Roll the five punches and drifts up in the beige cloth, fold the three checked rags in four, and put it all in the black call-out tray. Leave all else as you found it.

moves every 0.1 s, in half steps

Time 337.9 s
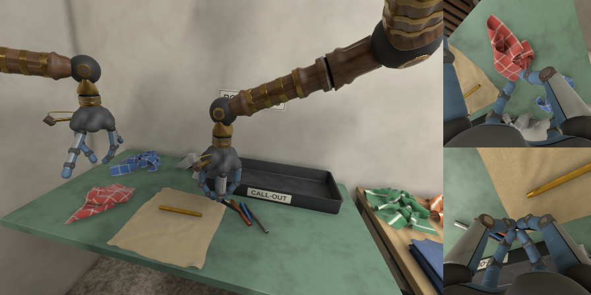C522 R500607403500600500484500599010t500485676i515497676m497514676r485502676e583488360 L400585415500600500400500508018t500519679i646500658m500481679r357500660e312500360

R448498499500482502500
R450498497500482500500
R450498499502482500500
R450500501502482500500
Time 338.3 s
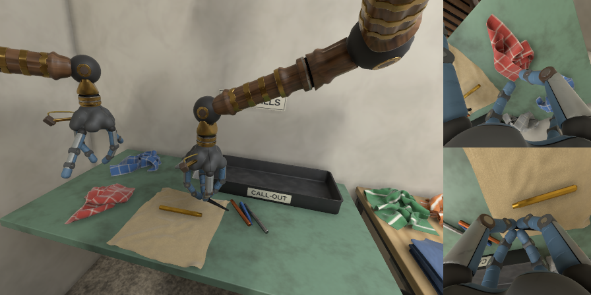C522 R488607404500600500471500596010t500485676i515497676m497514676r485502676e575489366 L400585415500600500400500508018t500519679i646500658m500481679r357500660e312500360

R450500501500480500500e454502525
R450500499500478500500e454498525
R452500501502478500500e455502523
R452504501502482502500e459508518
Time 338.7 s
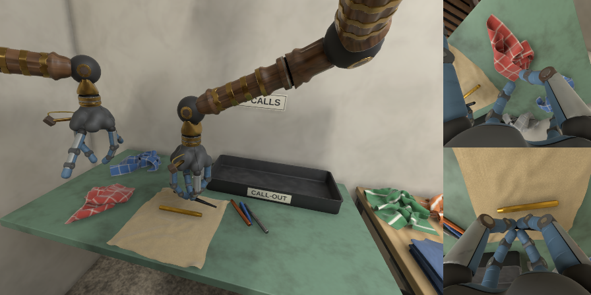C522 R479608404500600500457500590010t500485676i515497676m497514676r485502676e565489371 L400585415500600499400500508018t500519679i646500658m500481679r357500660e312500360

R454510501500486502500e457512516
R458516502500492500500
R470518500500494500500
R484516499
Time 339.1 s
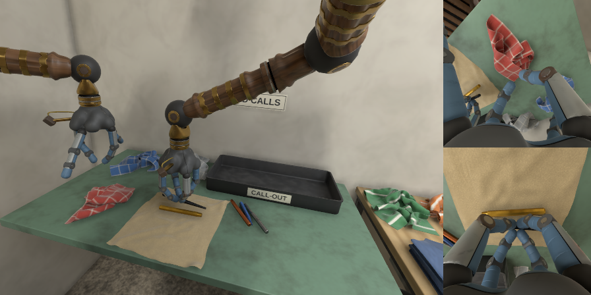C522 R469612405500600499450501587010t500485676i515497676m497514676r485502676e556492374 L400585415500600500400500508018t500519679i646500658m500481679r357500660e312500360

R494508500502498502500
hold
hold
hold
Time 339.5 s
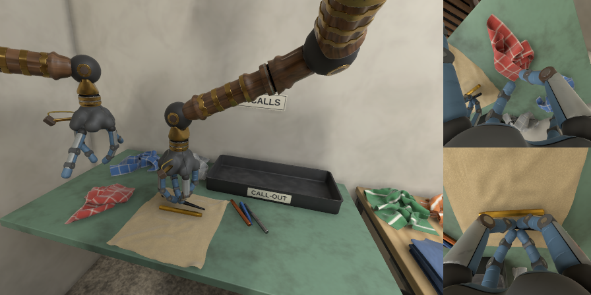C522 R468613405499600500450500586010t500485676i515497676m497514676r485502676e556493374 L400585415500600500400500508018t500519679i646500658m500481679r357500660e312500360

R500498496500496500500
R500502494500492498500
R500504492500488498500
R498506492500486498500
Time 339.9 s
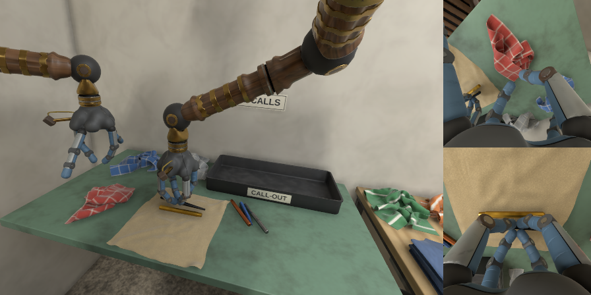C522 R468614405500600500445500583010t500485676i515497676m497514676r485502676e555493374 L400585415500600500400500508018t500519679i646500658m500481679r357500660e312500360

R500508494500490500500
R500510496500494500500
R502508496
R500504496
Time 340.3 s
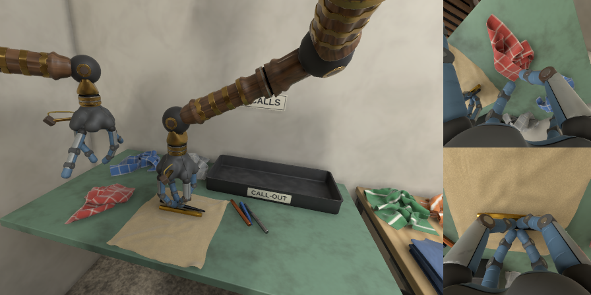C522 R468616404501600500440501580010t500485676i515497676m497514676r485502676e554495374 L400585415500600500400500508018t500519679i646500658m500481679r357500660e312500360

hold
R502498498
R502498498
hold
Ri491503496
Rt500501499i496503497m503496497r505498497
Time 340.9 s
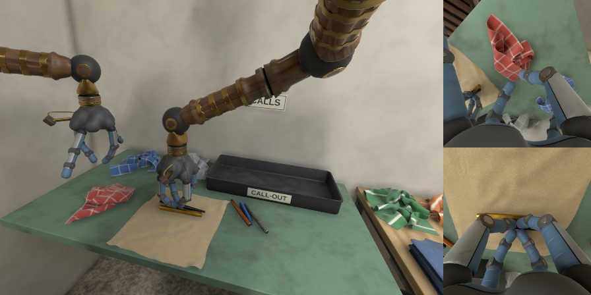C522 R468617404501600500440501580010t500485676i515497676m497514676r485502676e554495374 L400585415500600500400500508018t500519679i646500658m500481679r357500660e312500360

Rt500495501i504503501m503504501r497498500
Rt500491503i509503503m503510503r491498503
Rt500491503i510503503m503511503r490498503
hold
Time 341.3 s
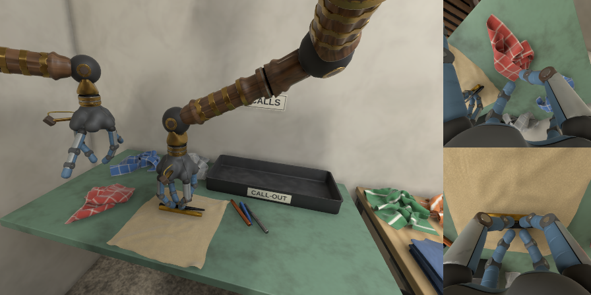C522 R468616404501600500440501580025t500477678i522500678m500522678r479500678e554495374 L400585415500600500400500508018t500519679i646500658m500481679r357500660e312500360

Ri503500501m500503501
Rr499500500
hold
hold
hold
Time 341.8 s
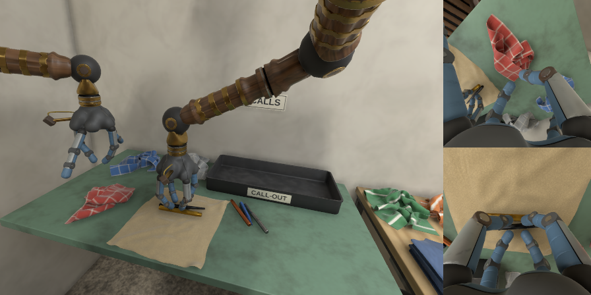C522 R468616404501600500440501580030t500475679i525500679m500525679r475500679e554495374 L400585415500600500400500508018t500519679i646500658m500481679r357500660e312500360

R502488498t500498500i502500500m500502500r498500500e498488504
R506474498i503500500
R512466497500506500500i502500500
R522466495500514500500
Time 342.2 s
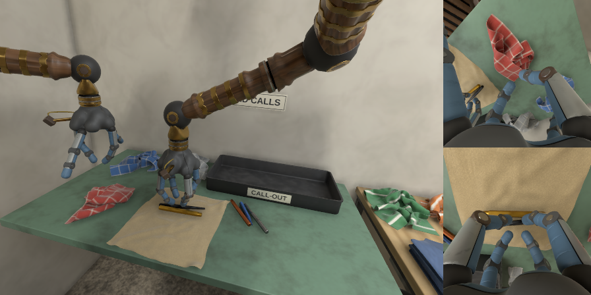C522 R470611404501600500443500582034t500473679i527500679m500527679r474500679e556491374 L400585415500600500400501508018t500519679i646500658m500481679r357500660e312500360

R536474496500522500500
R546484495500528500500e541494484
R556490493500530502500e547494481
R562492493500528500500
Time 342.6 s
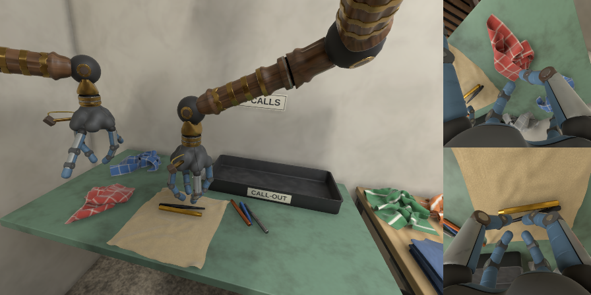C522 R480608403500600500461500592034t500473679i527500679m500527679r474500679e566489371 L400585415501600500400501508018t500519679i646500658m500481679r357500660e312500360

R565494492500526500500
R565494492500526500500
R565494492500526500500e548494473
R564496494500528500500e546492473
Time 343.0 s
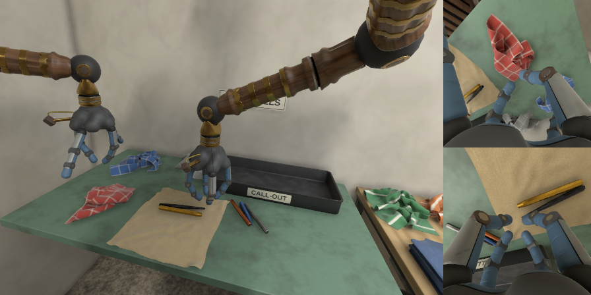C522 R495607402500600500481500598034t500473679i527500679m500527679r473500679e578488364 L400585415500600500400501508018t500519679i646500658m500481679r357500660e312500360

R562498498500530500500
R558500497500530500500
R554500497500530500500
R552502499500532500500e532506472
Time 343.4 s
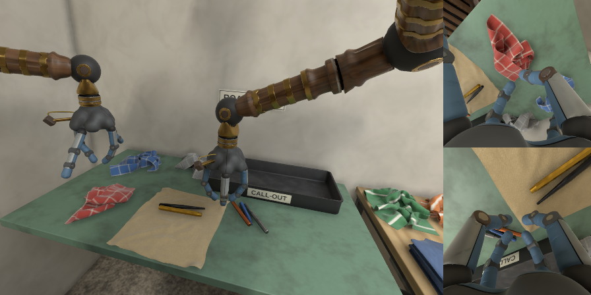C522 R507607402500600500504500600034t500473679i527500679m500527679r473500679e587489357 L400585415500600500400501508018t500519679i646500658m500481679r357500660e312500360

R550504501500532500500e525506475
R550506501500532500500e525504475
R548508503500532500500
R542508502500530500500
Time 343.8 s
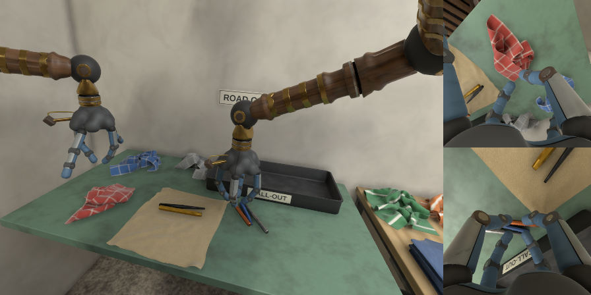C522 R516608403499600500526500597034t500473679i527500679m500527679r473500679e594490351 L400585415500600500400501508018t500519679i646500658m500481679r357500660e312500360

R532508502500524500500
R522506501500516500500
R510502501500508498500
hold
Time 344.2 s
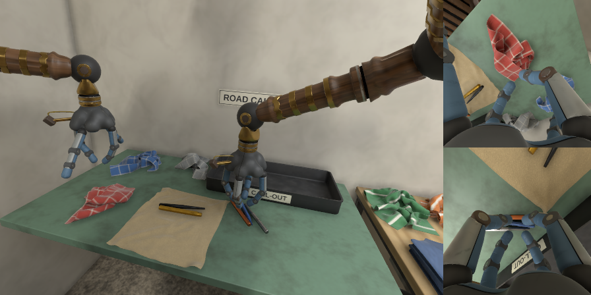C522 R521610403500600500539500592034t500473679i527500679m500527679r473500679e596492348 L400585415500600500400500508018t500519679i646500658m500481679r357500660e312500360

hold
hold
R498502496
R496506496
